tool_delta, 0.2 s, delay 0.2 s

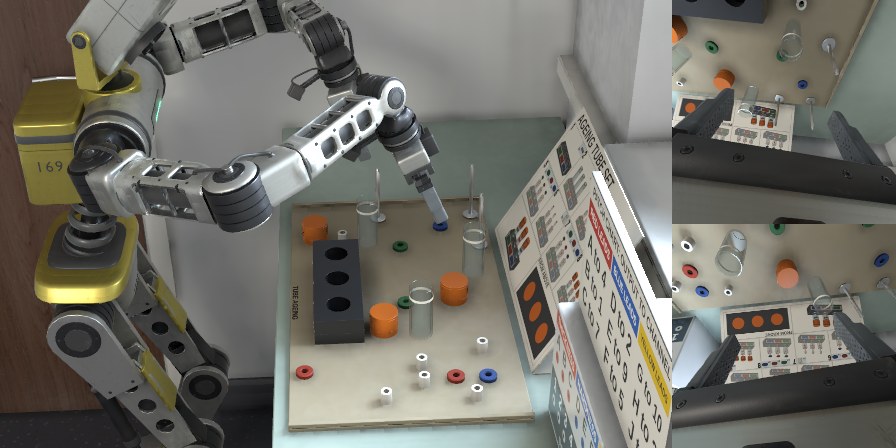R 122 975 1561, 38 92 7, -18 0 98, 110. L 23 974 1763, 34 94 -5, 13 0 99, 110. Base. Camera 1214, -2 55 84, 100 3 0

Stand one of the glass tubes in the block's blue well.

R497504505500500500500 L503500508 B500500500
